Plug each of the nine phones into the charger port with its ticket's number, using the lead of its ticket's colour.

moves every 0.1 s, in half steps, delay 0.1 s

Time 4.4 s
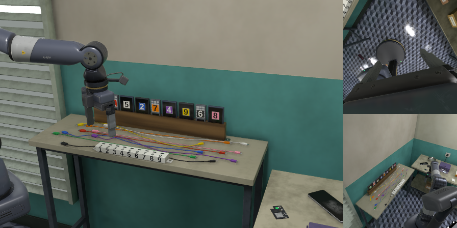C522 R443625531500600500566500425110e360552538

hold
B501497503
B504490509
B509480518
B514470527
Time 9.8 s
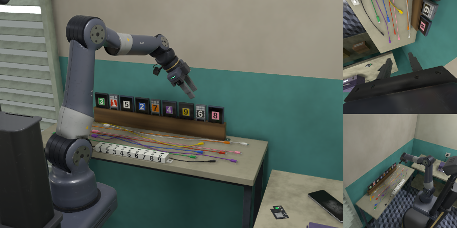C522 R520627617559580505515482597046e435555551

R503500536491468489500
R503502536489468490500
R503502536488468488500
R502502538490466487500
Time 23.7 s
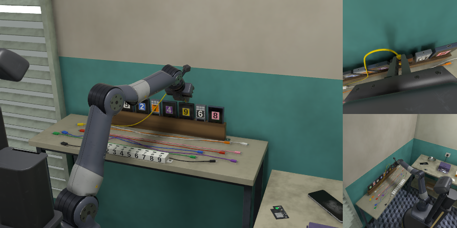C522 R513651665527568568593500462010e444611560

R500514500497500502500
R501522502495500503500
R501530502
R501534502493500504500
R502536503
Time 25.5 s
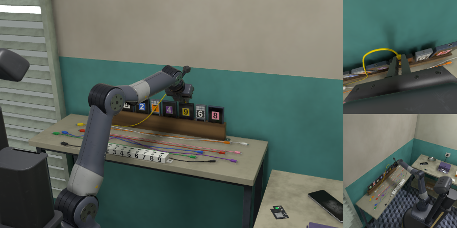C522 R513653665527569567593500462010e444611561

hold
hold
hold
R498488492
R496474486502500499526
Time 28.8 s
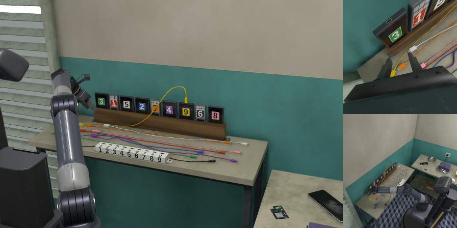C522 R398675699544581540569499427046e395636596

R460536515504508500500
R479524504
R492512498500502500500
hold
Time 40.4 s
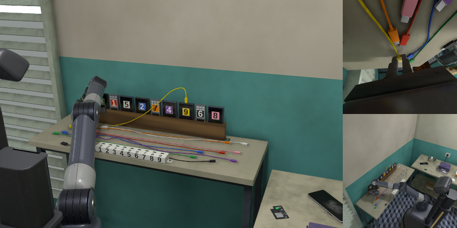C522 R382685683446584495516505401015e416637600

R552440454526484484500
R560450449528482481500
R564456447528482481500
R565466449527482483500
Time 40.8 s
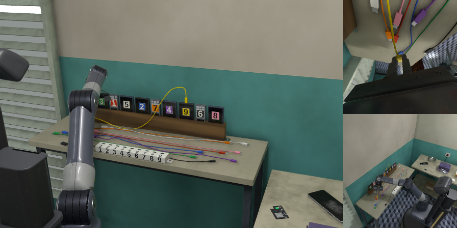C522 R392673675455589505527519406015e418623587

R565472449526482484500
R569476448525482483500
R573480446526482482500
R573484446526482482500
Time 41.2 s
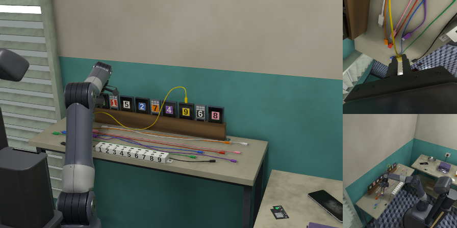C522 R408667662466592520545534417015e421609564

R577488446525482480500
R575492447522482479500
R579496445522482479500
R579498445522482479500
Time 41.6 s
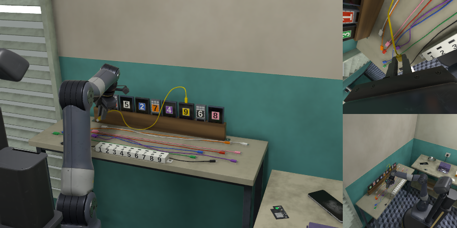C522 R423665652475591532559541430015e422604551

R579502445523484476500
R580504444522484475500
R579506445522484475500
R580508444521486473500
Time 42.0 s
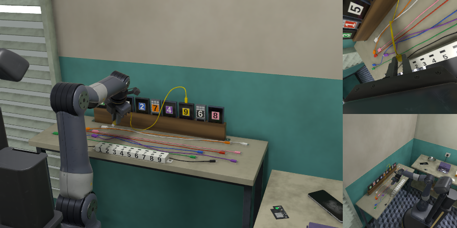C522 R442665639487587547576540448015e419601532

R581510441521488473500
R580512444520490471500
R579514445519492470500
R576516444519496470500
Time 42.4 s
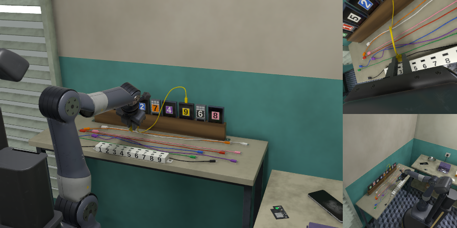C522 R458668628497581559586532460015e415601524

R576518444521498469500
R571518447518500468500
R567518449516502469500
R560518456517504471500
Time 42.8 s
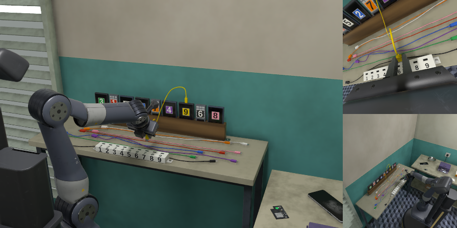C522 R474671616514570570593516466015e409602520

R552520466515506474500
R538520481510506482500
R525518494504504488500
R510510501501502495500
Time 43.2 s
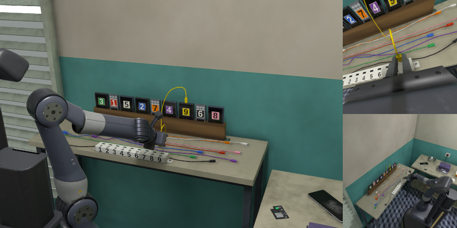C522 R486676608529557577593502463015e409601522

R503502501
hold
R500500500
hold
R500502500502500499500
R499506498505500497500
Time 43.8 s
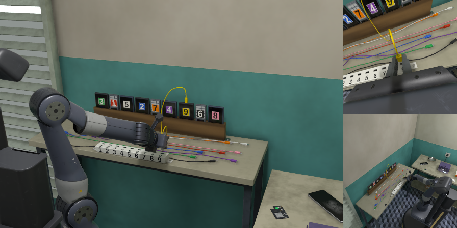C522 R487677608531557577593501462015e409601522

R498508497507500496500
R498508497508500498500
R498510497506500499500
R498510497505500497500
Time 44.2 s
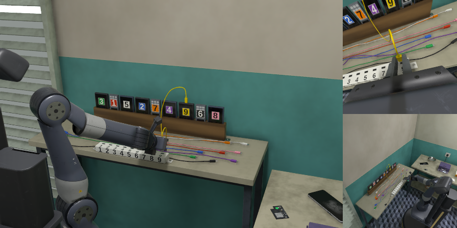C522 R487679608532552580593501463015e410601523

R498508497505500497500
R499508498503500498500
R500510500502500499500
R500510500
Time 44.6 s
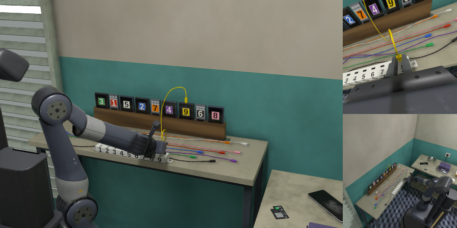C522 R486680607533549581593500462015e410601523

R499508498
R500510500
hold
hold
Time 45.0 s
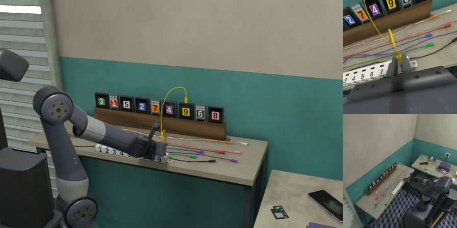C522 R486681607533547582593499463015e411601524

R500502500
R500494500
R501492502
R502496503
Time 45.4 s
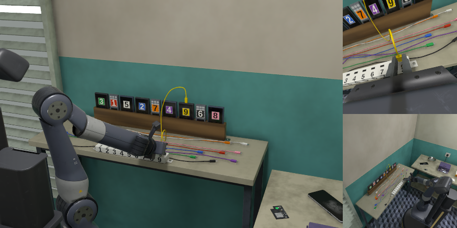C522 R486680607533548581593500462015e410601523

R502502503
R501506502
R500508500
R500508500
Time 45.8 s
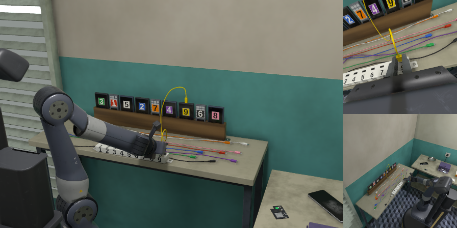C522 R486681608533548581593500463015e411601524

R500508500
R500508500
hold
hold
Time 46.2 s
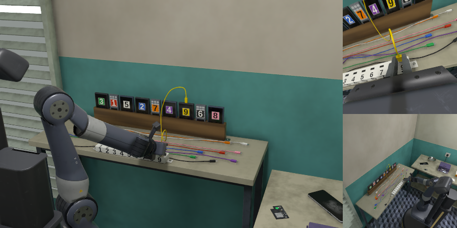C522 R486681608533547582593500463015e412601524

R500510500497492502500
R501512502497488502500
R501512502497504502500
R499512503497520502500
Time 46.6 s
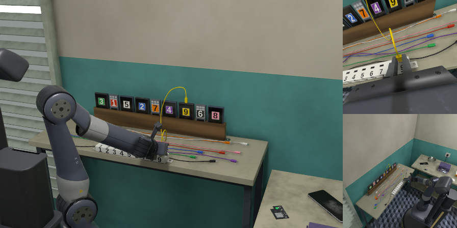C522 R487682608531548582593500464015e413601525

R499516503493512504500
R501524502491494508500
R501532502489492509500
R501536502491496508500
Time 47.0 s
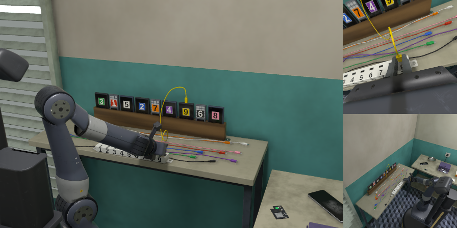C522 R487683608532551580593502462015e413601525

R498532501495500503500
R497532499499500498500
R497532499502500496500
R496530498501500497500
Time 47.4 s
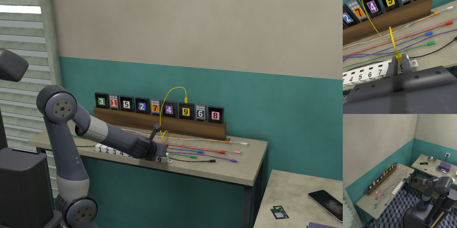C522 R487683608534546582593500462015e414601526

R498518497
R499506498490500506500
R499500498
R498496497497500502500
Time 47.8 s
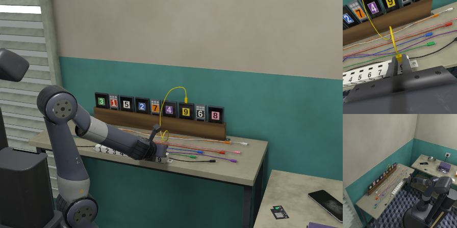C522 R487683608533548581593500462015e413601525

hold
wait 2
R498498497500498500510
R498498497500498500508
R498498497500500500500
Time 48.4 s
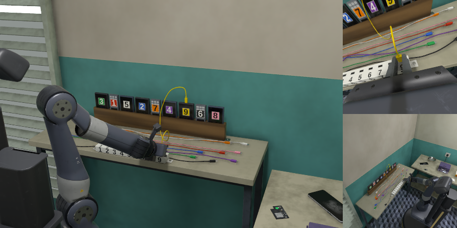C522 R487683608533548581593500463017e413601525

hold
R500498500
R498488492
R496474486499498498485
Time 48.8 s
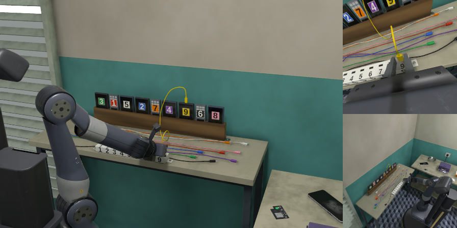C522 R486683608533548581593500463023e411601524

R494448487499490494500
R495424491497482488500
R502414499494478483500
R512418504489476478500
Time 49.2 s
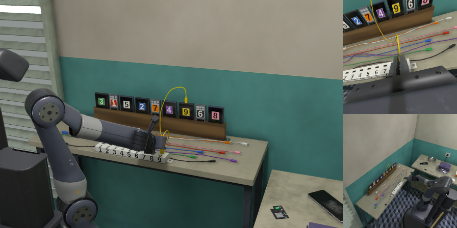C522 R485672605529548583595495470005e405602520

R519434505485478476500
R524448504483480475500
R526464505483482475500
R528476504480482475500
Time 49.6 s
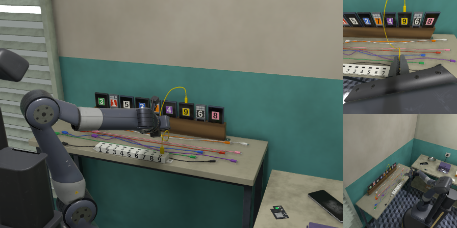C522 R489656606524553581596473489005e404602520

R530486503480482475500
R531492505480482475500
R533498503480484475500
R532502502481484477500
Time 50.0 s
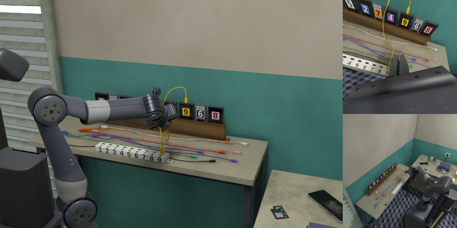C522 R496653607524561575589455508005e410601523

R532504502481484477500
R533506503480482475500
R534508505481482477500
R534510502481482477500
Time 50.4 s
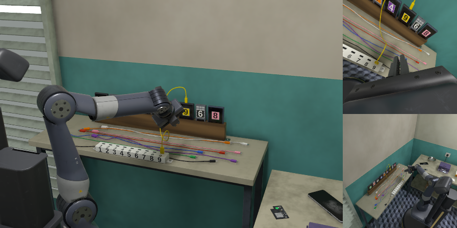C522 R503654607527567569577442527005e416601527

R534512502479482478500
R534514505479482478500
R535514507479480478500
R536514506479480478500
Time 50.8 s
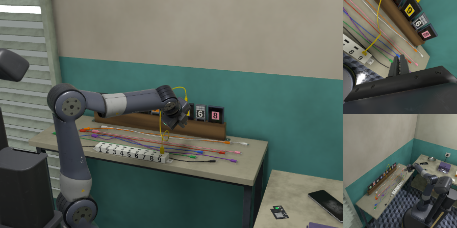C522 R510657608529573562561436546005e422601531

R536516506478482479500
R537516508478482479500
R538516509479480478500
R537516508479480478500
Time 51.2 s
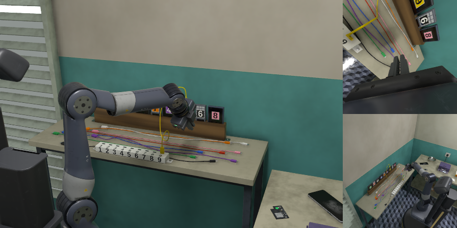C522 R519661610533577554542437565005e429602535

R536516509478482479500
R540516511478482479500
R541516513478482479500
R538516512478482479500
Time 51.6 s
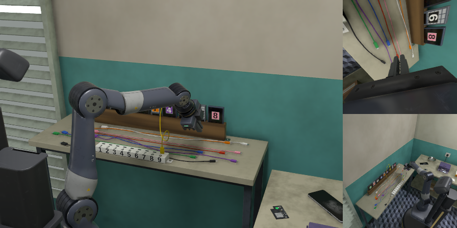C522 R526664612538580547524443578005e434603539

R539516514478482479500
R542514514479484478500
R544516518479482478500
R544516518479482478500
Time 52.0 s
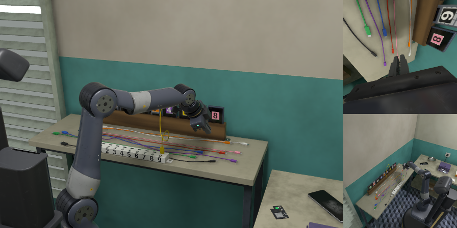C522 R536668616547580538502457590005e443607546

R545514519479484478500
R545514524480482475500
R546514526480482475500
R548512525480482475500
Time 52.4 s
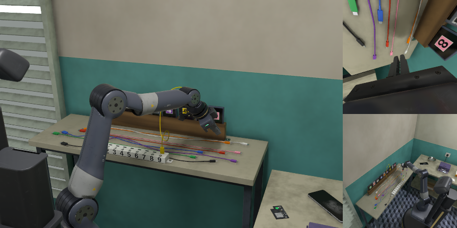C522 R547672621556577532483473595005e449611552

R550512528482482474500
R550514532483482475500
R548514532485482476500
R545514531489482478500
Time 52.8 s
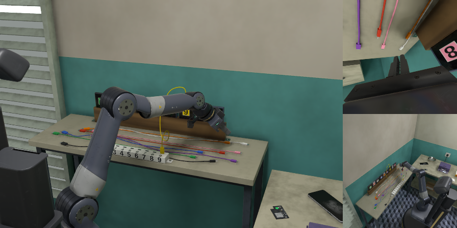C522 R556674626564571529468490594005e454615558

R533516524493486485500
R520516514496490490500
R508508505
hold
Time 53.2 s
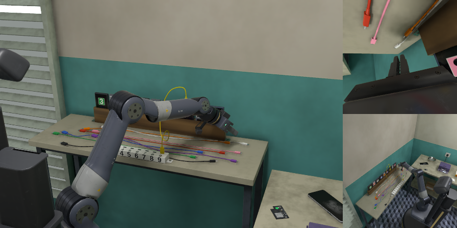C522 R564678632569565532457500590005e460619562

hold
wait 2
R498498501
hold
hold
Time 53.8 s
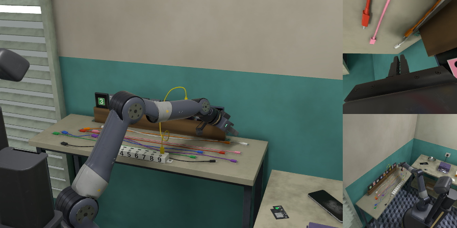C522 R564678632569565533457500590005e460619562

hold
R505504501500500500495
R513510506
R526522512
R537530518
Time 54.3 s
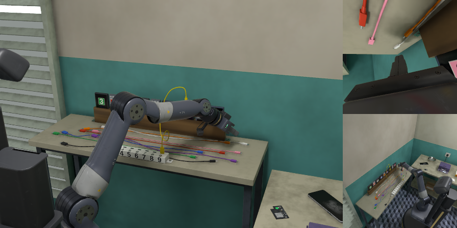C522 R566680633569565533457500590000e461621563

R542536519
R539532518
R530524514
R519514507
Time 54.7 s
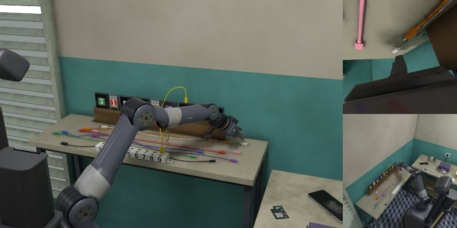C522 R574687637569565533457500590000e469629568

R508504502
hold
hold
hold
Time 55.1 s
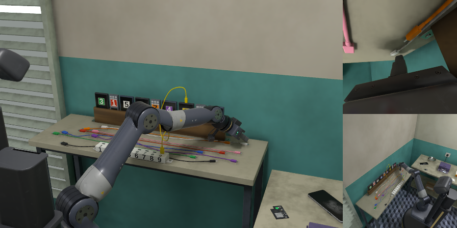C522 R577689639569565533457500590000e471632569

R497498495
R495500491
R495502489
R498502492
R498504497
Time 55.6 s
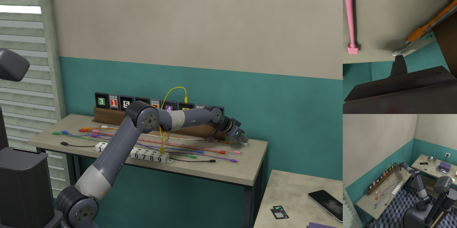C522 R577690637569565533457500590000e471631569

R496506498
R499498498
hold
R500498500
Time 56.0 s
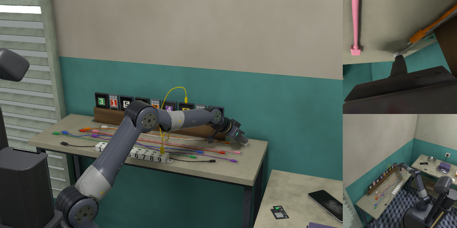C522 R576690637569564533457500590000e471631568

hold
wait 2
R499494498
R497490499502498499500
R499492503
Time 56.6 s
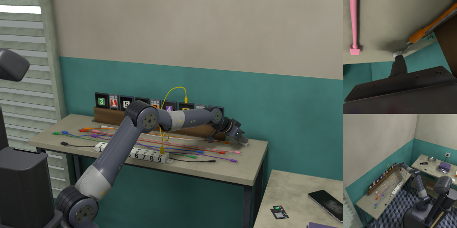C522 R576689637569565533457500590000e471631568

R502498508
R501506506
R500510500
R499508498
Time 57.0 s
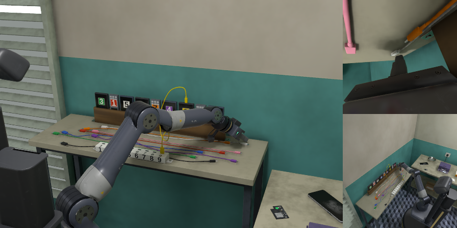C522 R577690638569564534456500590000e471632569

hold
R496504493
R495504489
R495504484
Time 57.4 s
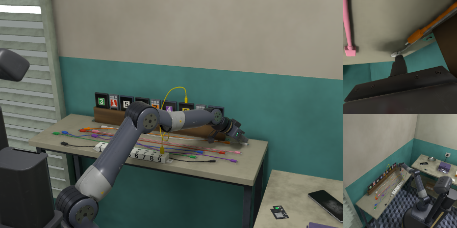C522 R577690638569564534456500590000e471631569

R494504483
R492504484
R492504484
R493504485
